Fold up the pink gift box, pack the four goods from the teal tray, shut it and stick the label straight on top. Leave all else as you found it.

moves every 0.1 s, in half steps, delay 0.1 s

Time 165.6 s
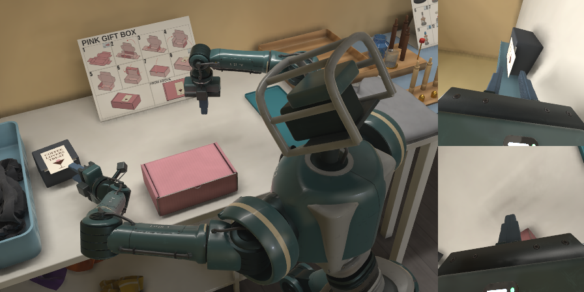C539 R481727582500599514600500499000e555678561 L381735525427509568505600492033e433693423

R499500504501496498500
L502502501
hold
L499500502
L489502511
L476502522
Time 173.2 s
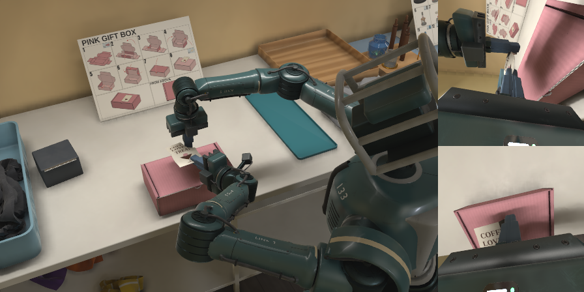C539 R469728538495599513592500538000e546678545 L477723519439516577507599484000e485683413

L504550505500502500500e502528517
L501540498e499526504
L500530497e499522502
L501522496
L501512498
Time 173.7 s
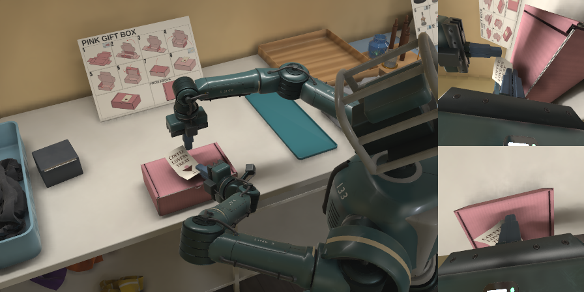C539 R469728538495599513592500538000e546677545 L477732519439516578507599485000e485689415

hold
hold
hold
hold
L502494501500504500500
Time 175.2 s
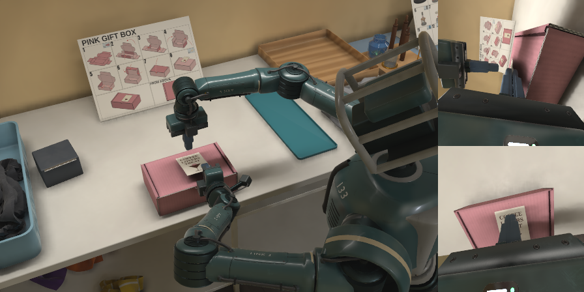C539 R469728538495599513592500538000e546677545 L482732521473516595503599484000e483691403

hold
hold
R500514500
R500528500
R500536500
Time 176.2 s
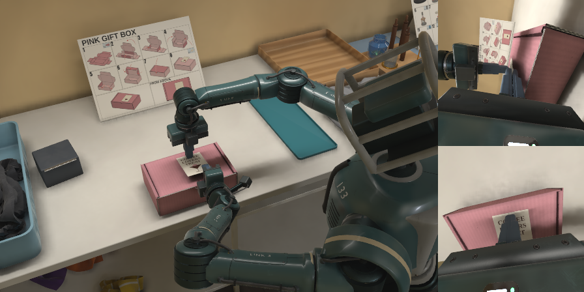C539 R469737538495599513592500538000e546682546 L482733521473516595503599484000e483691403

R500520500
R500520500
R500522500
hold
hold
L500500500500500500513
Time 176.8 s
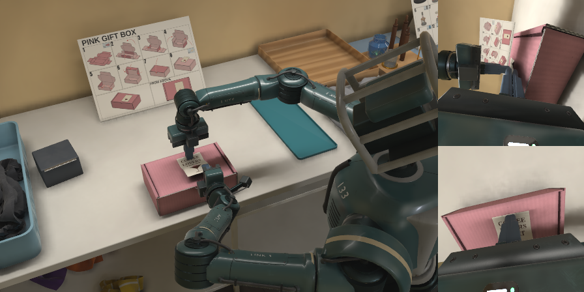C539 R469738538494599513592500538000e546682546 L482733521473516595502599484000e483691403

hold
hold
hold
L501502496
L504502485
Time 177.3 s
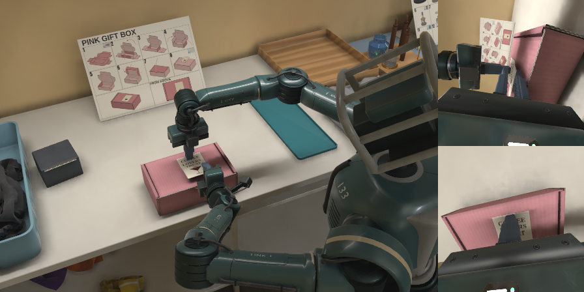C539 R469738538494599513592500538000e546682546 L482732521473516595502599484013e483691402

L508500471
L510500457
R500516500 L509496456
R501508498 L510494455
R503498492 L512486451
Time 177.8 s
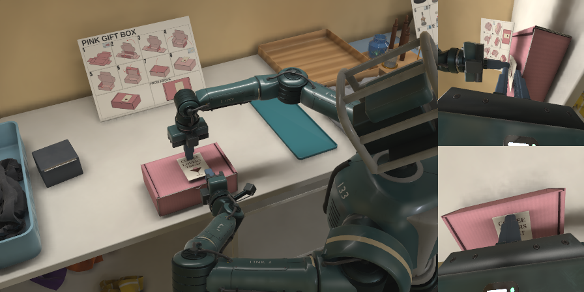C539 R469738538495599513592500538000e546682546 L485731510473516595502599484013e482690393

R509486482 L514476453e503474457
R514482473 L511476463e502472464
R517490465 L506488482
R514502465
R509518479
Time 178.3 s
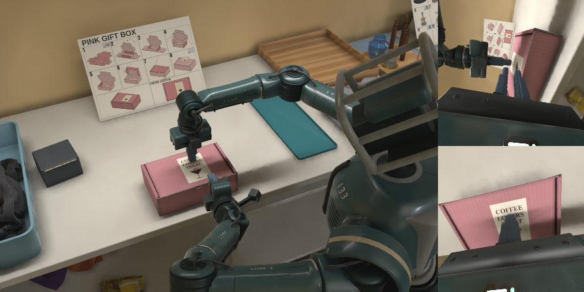C539 R472736531495599513592500539000e547681547 L487727503473516595502599484013e482685386

R503522492
R502520497
hold
R502504497
R506494489
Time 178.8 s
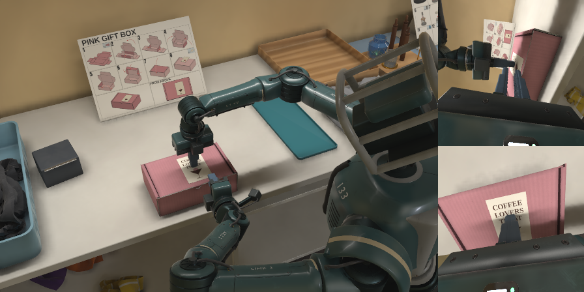C539 R473738529494599513592500538000e547682547 L487728503473516595502599484013e482686386

R509484479
R513480470
R515490464
R514506468
R509518479
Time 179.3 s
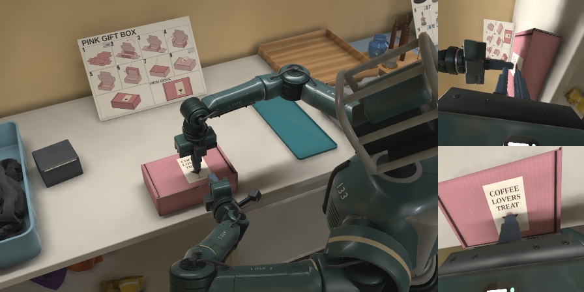C539 R476736522495599513592500539000e547680547 L487728503473516595502599484013e482686386

R505524491
R502520497
R500512500
hold
hold
hold
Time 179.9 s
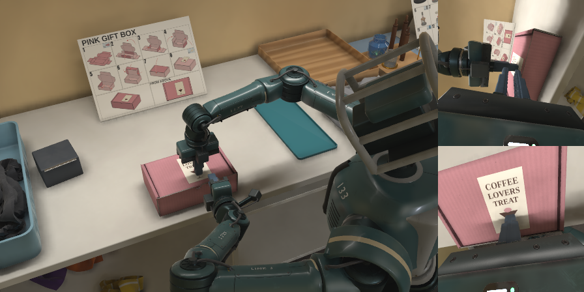C539 R477738521494599513592500538000e547681547 L487728503473516595502599484013e482686386

hold
L498502503
hold
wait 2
R501494498500500500540 L508500471500500500540
R501474498500500500540 L516500439500500500540
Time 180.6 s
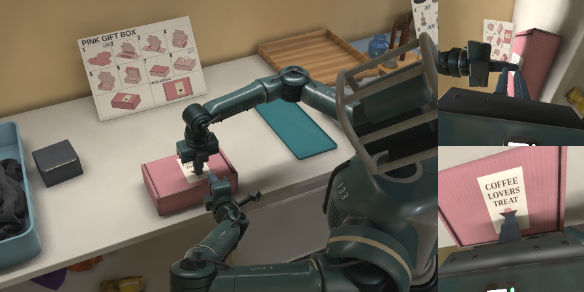C539 R477738521494599513592500538000e547681547 L487728503473516595502599484013e482686384

R500440497500500500540 L520500425500500500540
R501416498500500500540 L520500432500500500535
R501406498500500500540 L512500459e510500457
R500406500500500500535 L504500485e504496485
R500418500 Le500494500
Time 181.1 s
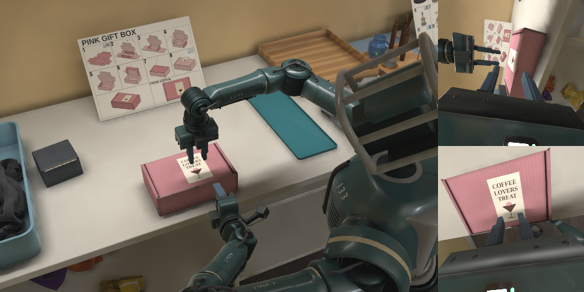C539 R477720520494599513592500538038e547672545 L491728488473516595502599484056e485686371

R500440500
R500470500
hold
R500500500
hold
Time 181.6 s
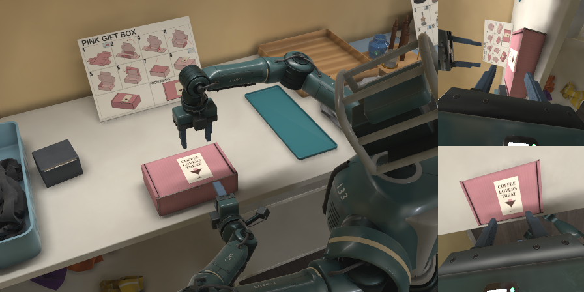C539 R477709520494599513592500538059e547668543 L491728488473516595502599484060e485686371

hold
hold
hold
hold
hold
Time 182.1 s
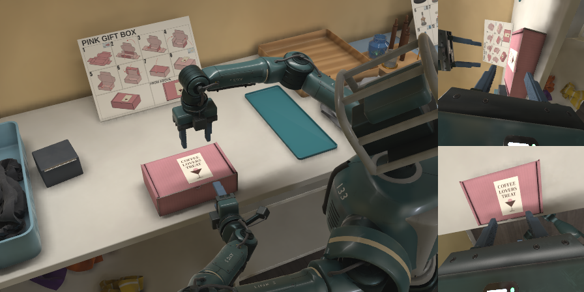C539 R477709520494599513592500538059e547668543 L491728488473516595502599484060e485686371

hold
hold
hold
hold
hold
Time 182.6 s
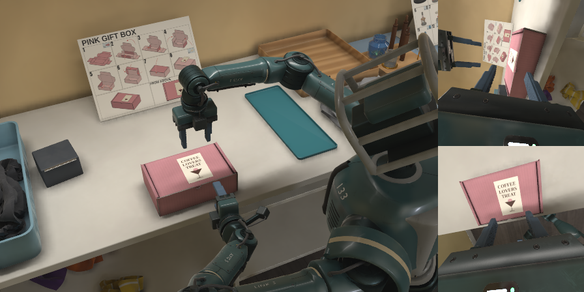C539 R477709520494599513592500538059e547668543 L491728488473516595502599484060e485686371

done
